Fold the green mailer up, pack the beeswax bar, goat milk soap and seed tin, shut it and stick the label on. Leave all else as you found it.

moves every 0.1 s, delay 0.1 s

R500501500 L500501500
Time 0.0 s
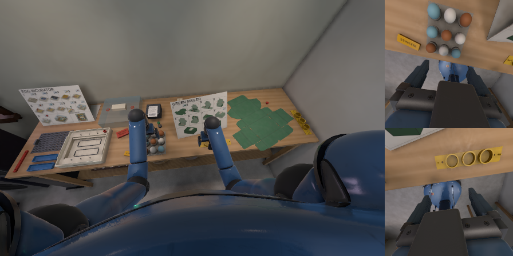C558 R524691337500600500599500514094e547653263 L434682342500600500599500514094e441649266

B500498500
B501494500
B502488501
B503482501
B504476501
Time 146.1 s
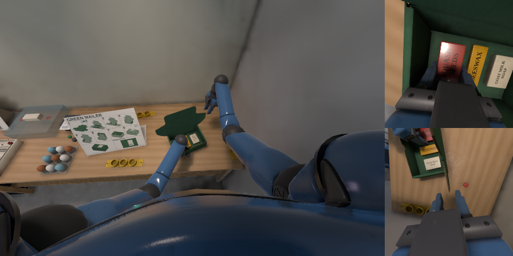C558 R526673389476597490460500592032e546627316 L477723346488596527592500540055e453651258

R500501499500500500500
L500501500500500500510
hold
hold
hold
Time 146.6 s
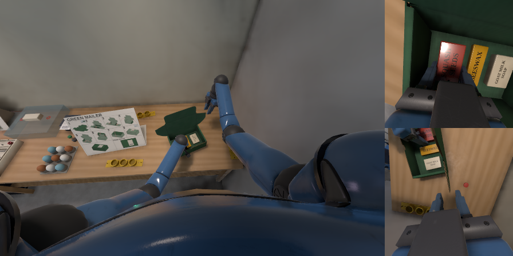C558 R526673389476597490460500592032e546627316 L477723346488596527592500540065e453651258

L500500500
L500494500
L500485500
L500472500
L500461500
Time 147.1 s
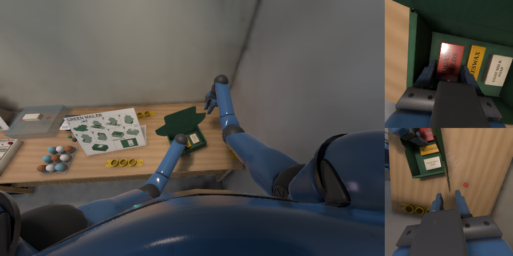C558 R526673389476597490460500592032e546627316 L477718346488596527592500540065e453651257

L500456500
L500456500500501500500
L496462501499508500500
L491469502498515501500
L488473503498518501500
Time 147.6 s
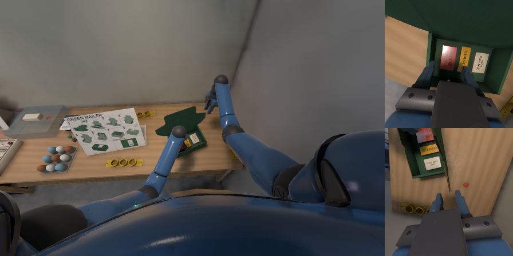C558 R526673389476597490460500592032e546627316 L476695346490596527595500532065e452651257

L488473503498519501467
L489473502498519501500
L489473502498518501500
L489473502498518501500
L489472502499519501500
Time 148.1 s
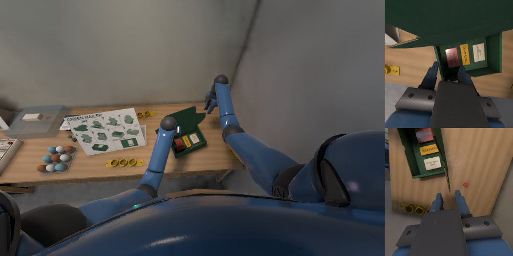C558 R526673389476597490460500592032e546627316 L469679348498597526600502497036e450650260

L489472502501519501500
L489474502502518500500
L490480501504514500500
L492485501505510501500
L493487501505509501500
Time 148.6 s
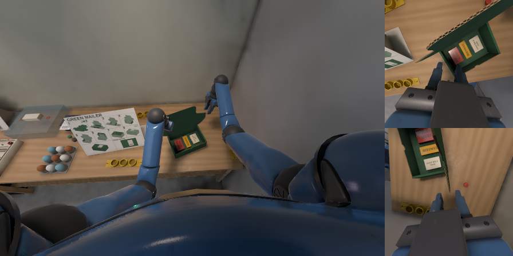C558 R526673389476597490460500592032e546627316 L464666348506595529594504466032e449650263

L493487501505509500500
L492488501505508501500
L492489501505508502500
L492489501505508502500
L490489501505509501500
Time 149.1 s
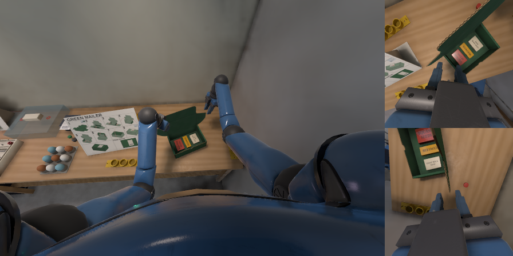C558 R526673389476597490460500592032e546627316 L460658349510592537587510452032e447650262

L484492502504512503500
L479496504503514505500
L482504504501513505500
L487511502498510504500
L491513502497509503500
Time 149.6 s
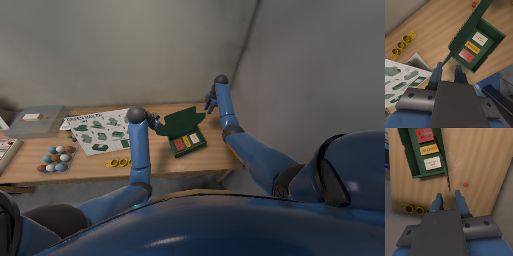C558 R526673389476597490460500592032e546627316 L451656351512591539573518434032e444650263

L491513502497509503500
L492513502497509503500
L493514501497509503500
L492514501497509503500
L492514501496509503500
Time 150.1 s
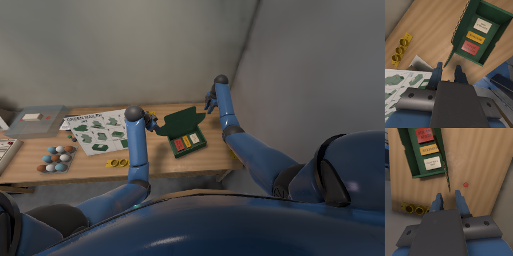C558 R526673389476597490460500592032e546627316 L446663352513594531560517422032e442649265

L493515501496509502500
L493515501496509502500
L493514502497509502500
L493513501497508502500
L496509500498505502500
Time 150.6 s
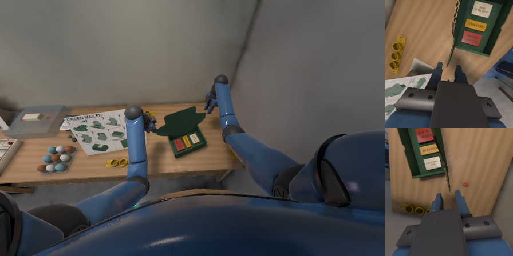C558 R526673389476597490460500592032e546627316 L442671353514597522544514411032e441648268

hold
hold
hold
hold
R494516500499500499500 L501517501493501499500
R488531500498499499488 L501532503487501498488
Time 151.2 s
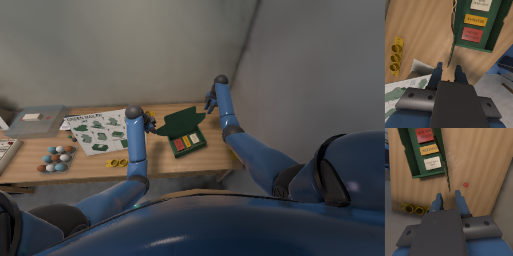C558 R526673389476597490460500592032e545627316 L442673353513597519541512410032e441648269

R489530500 L501530503489501498500
R495520500 L501521502494501499500
R498509499 L501510500497500500500
L501503499
R500500498 L501500499
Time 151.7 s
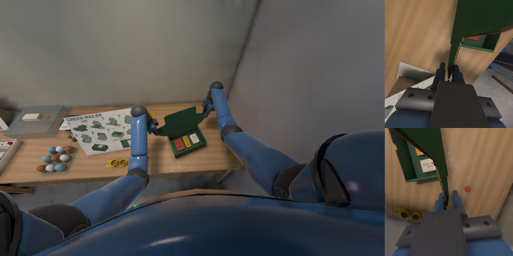C558 R522684389477597488460502591020e544626316 L443684354515599504540497409020e441646273

R500501499500500500486 L501500499501500500486
L500501500
hold
R500501500500500500497 L500502500500500500497
L500502500
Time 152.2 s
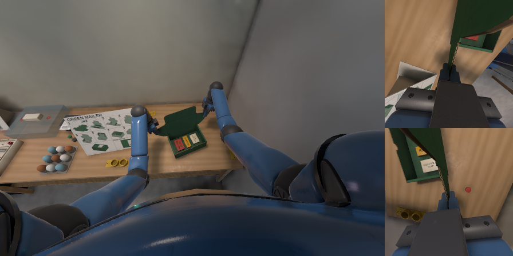C558 R522684389477597488460502591006e544626316 L443684354515599505540498409006e441646273

hold
R500501500500501500500 L500502499500499500500
R502501496501508500500 L502502496500493501500
R503501491502515500500 L504502492501485501500
R504501488502518501500 L506502489502482501500
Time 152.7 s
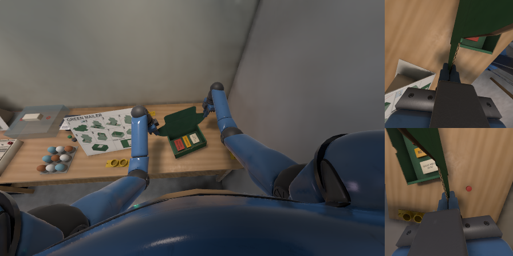C558 R523684387476597492470501596006e545631312 L443684352514599507550499414006e441647270

R503502488502519501500 L508502489502481501500
R502502488502519501500 L508502490502481501500
R500502488501518501500 L509502491502481500500
R499502488501518501500 L509502492501481500500
R498502488501519501500 L510502493501482500500
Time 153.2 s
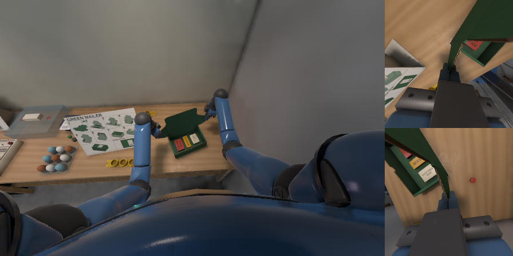C558 R524684381473596504505497600006e547640299 L447684347509598515577503437006e444650261

R497502487501519502500 L511503493502482500500
R496503487502518502500 L511503494503482500500
R496503488502518502500 L512503494502482500500
R496503489501518502500 L511503495502481500500
R495503490501518502500 L511503496502481499500
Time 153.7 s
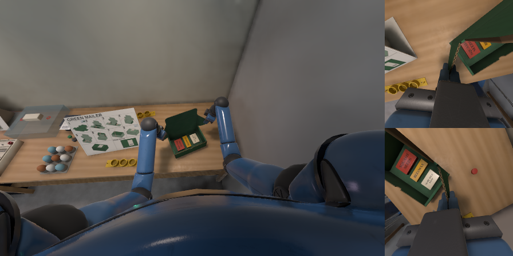C558 R523685375473595517540495592006e547647287 L452685343502598521594505467006e445652255

R494503490501518502500 L512503497503482499500
R494504489502518503500 L512504497504482500500
R494505489503518503500 L512505497505482500500
R494505489503518504500 L512505497505482500500
R494506490503517504500 L512506498505482499500
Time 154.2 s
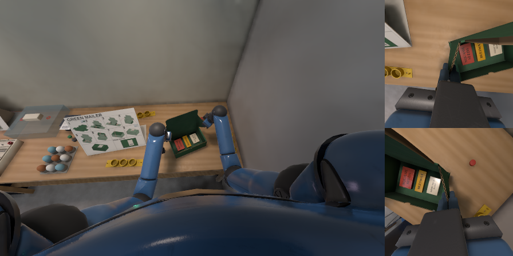C558 R520686369476592530569495572006e547651274 L459686341494596528600506501006e447653250

R493506491503517504500 L511506499505482499500
R492506491503517505500 L511506500505483499500
R492506492503518505500 L511506500505483499500
R492506493502517505500 L511506501506483498500
R494507493504515506500 L510507500507485499500
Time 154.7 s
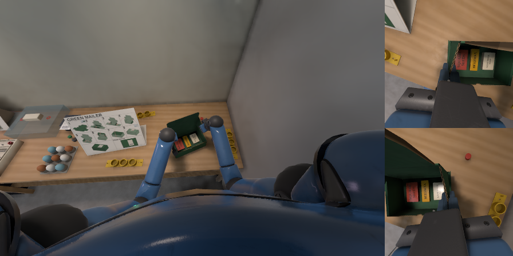C558 R517688364480588543589498546006e548653263 L464688341486592535594501534006e448653247

R495509493507512507500 L509509499509488500500
R498513493511507508500 L507512496513493503500
R501516492514503508500 L505515494515497506500
R502518492515501508500 L504517494516499507500
R502518494516501508500 L504518495517499507500
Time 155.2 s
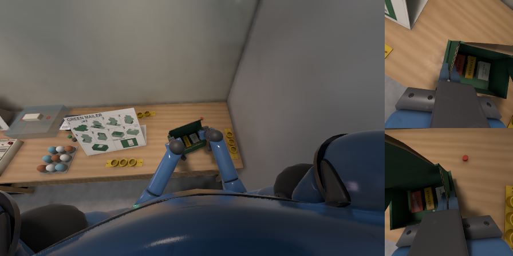C558 R516694360474573564594504534006e552654246 L468694339474579555589497546006e444654237

R501519495517501508500 L503518495517499506500
R501517496515500507500 L502517496516499506500
R501511497509500504500 L501511498509500504500
R501505499 L501505500
L500502501500500499500
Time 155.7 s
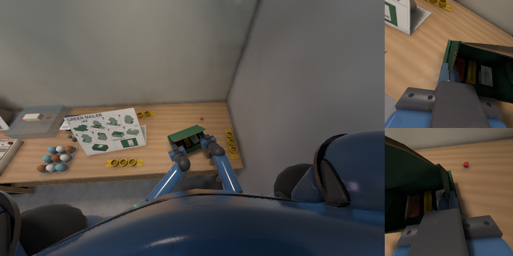C558 R516700358468554578594506534006e555653237 L469700337468563571589494546006e441654232

hold
hold
hold
hold
L500502500500500500512
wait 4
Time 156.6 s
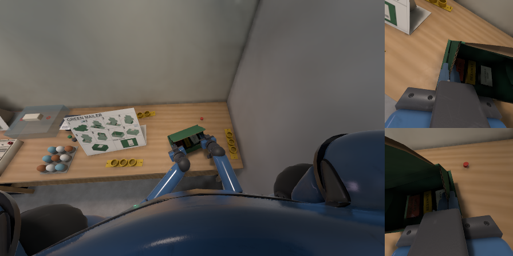C558 R517700358468555578594506534006e555653236 L469700337468563571589494546014e441654232

hold
L502497497
L506490489
L509485483
L509484481
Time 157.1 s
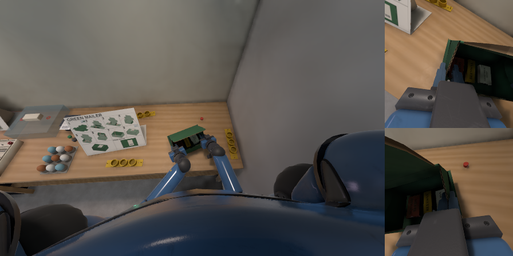C558 R517700358468555578594506534006e555653236 L471697333468563571589494546018e439654230

L506482484498503502540
L503476488494509505540
L500471490492514507540
L498470490492515508540
L498471490492515508527
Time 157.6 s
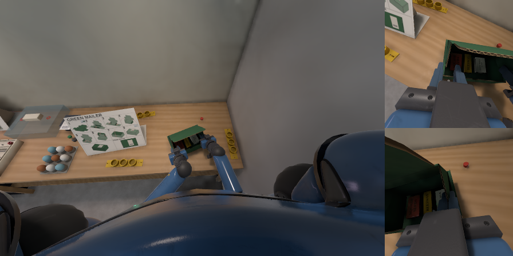C558 R516700358468555578594506534006e554653237 L473683326474567570595504532042e434653226

R500502500 L499470491491515508500
L500470491491515508500
L500470490492515508500
L500471491492514508500
L500470492491514508500
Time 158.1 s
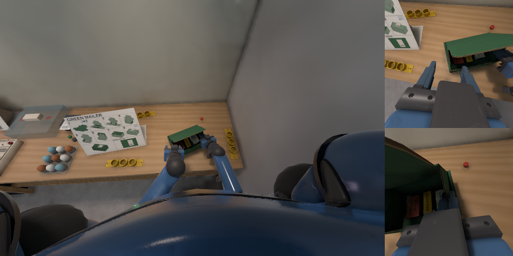C558 R517700358468555578594506534006e555653237 L472666320482574565598522502062e435653226

L503470496491515508500
L507472502492515508500
L513477509493515508500
L518484517495516507500
L520490522497516506500
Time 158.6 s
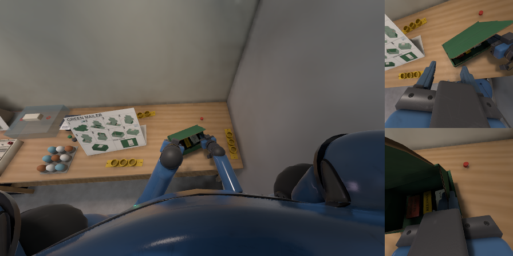C558 R517700358468555578594506534006e555653237 L477651321489581558589534470062e446654239

L520495524498516507500
L519498525497516507500
L519501526496516507500
L518504527495515508500
L516506528494514509500
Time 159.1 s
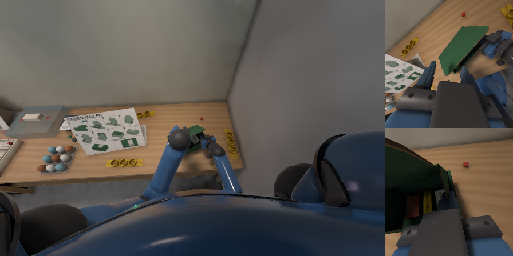C558 R517700358468555578594506534006e555653236 L487649335495584555571542443062e456651254

L514508528492514509500
L513511527492514509500
L510511524493512508500
L508508519494510506500
L506506515495508505500
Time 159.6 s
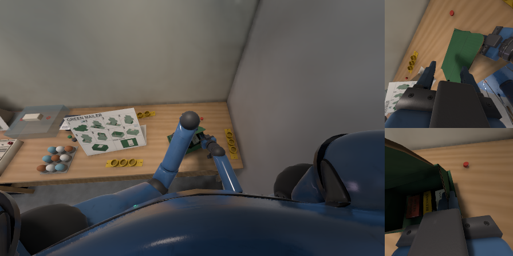C558 R517700358468555578594506534006e555653236 L494654349492590544547542422062e464646268

L505506513495507505500
L505513509494504504500
L504525501492501504500
L504530493493499503500
L505527487
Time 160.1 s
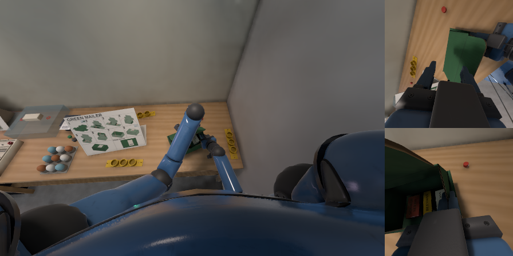C558 R517700358468555578594506534006e555653236 L497662353488594533537535414062e467643272

L506525485499499501500
L505527486
L503530491501500501500
L501532497504500502500
L498534504506500502500
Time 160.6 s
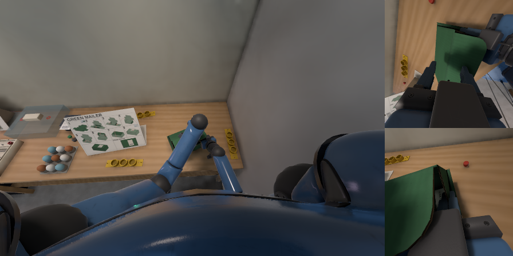C558 R517702358468555577594506535006e554653237 L500673347486594532537535414061e465646266

L494540512507500503500
R500503503500500500500 L500503503500500500500
L499502504
hold
hold
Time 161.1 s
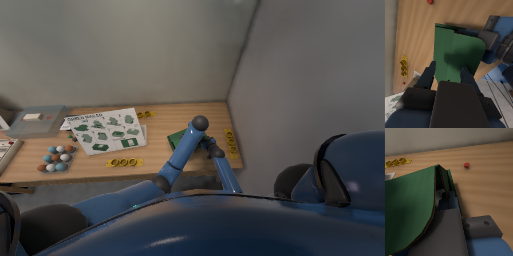C558 R516702358467551579593506535006e555653237 L501674347486594532537535414062e465646266

hold
L498505501
L497499501
R501502499 L495493502500499501500
R501501498503501501500 L495494502
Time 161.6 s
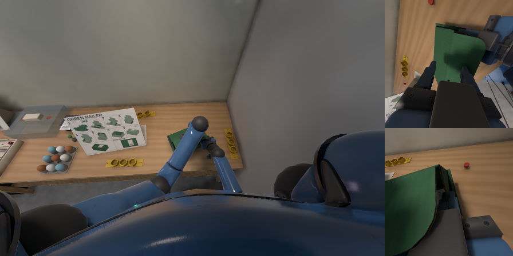C558 R516702358467551579593506535006e554653237 L500673347486593533537536415062e465646267

R502499497508502503500
R502498497510502504500
R501498498510501504500
R499499500509500503500
R500499501508500502500
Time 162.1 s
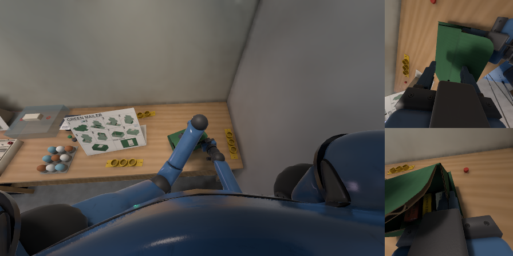C558 R517701357466537586594506534006e555652234 L499671347485593533538536415062e465646267

R501500501506501502500
hold
R500501499502500500500
hold
hold
